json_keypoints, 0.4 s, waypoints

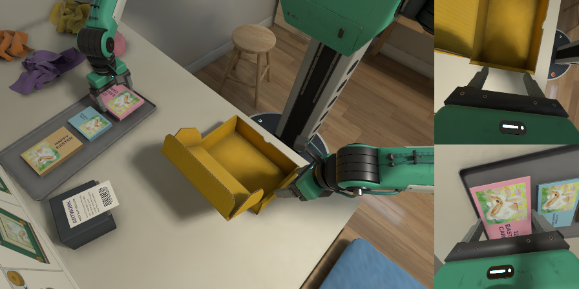R 620 -365 40, -1 1 -100, 99 12 0, 102. L 478 225 98, 1 -42 -91, -100 1 -2, 80. Base. Camera 842 288 710, -42 -37 -83, -71 70 5
{"right": {"points": [620.8, -366.1, 160.1, 559.5, -372.7, 40.4, 680.9, -357.6, 39.9]}, "left": {"points": [476.8, 274.9, 207.2, 428.4, 225.2, 97.3, 528.0, 223.9, 99.2]}, "base": [0.0, 0.0, 0.000]}

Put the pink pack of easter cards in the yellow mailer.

{"right": {"points": [601.9, -341.9, 211.5, 545.1, -347.2, 91.8, 657.2, -334.7, 91.1]}, "left": {"points": [476.6, 274.8, 207.2, 428.3, 225.0, 97.3, 527.9, 223.9, 99.3]}}
